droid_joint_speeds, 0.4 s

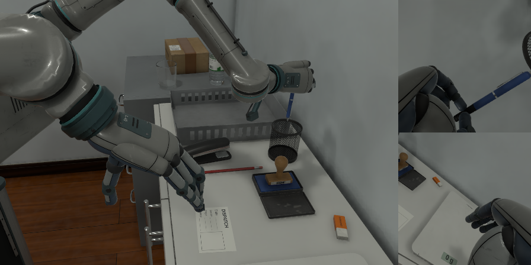R joints 159 55 38 126 84 58 -155, 479 -140 1061, 0 0 -100, 93 36 0, 93, tips 15 -10 122, 21 103 119, 4 105 123, -13 105 119, -28 102 98. L joints 130 21 17 90 29 87 -155, 644 409 1017, -6 96 -27, -100 -7 -2, 0, tips 17 -38 104, 19 -56 104, 7 -32 73, -8 -29 67, -17 -31 59. Torso joints 780. Camera 631 -464 1378, -23 82 -53, 96 27 1

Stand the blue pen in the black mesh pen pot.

[0.02, 0.01, -0.01, 0.01, 0.00, 0.01, 0.00, 0.00, 0.000, 0.000, 0.000, 0.000, 0.000, 0.000, 0.000, 0.000, 0.000, 0.000, 0.000, 0.000, 0.000, 0.000, 0.000, -0.42, -0.06, -0.02, -0.15, -0.19, 0.05, 0.35, 1.00, 0.000, 0.000, 0.000, 0.000, 0.000, 0.000, 0.000, 0.000, 0.000, 0.000, 0.000, 0.000, 0.000, 0.000, 0.000, 0.000]
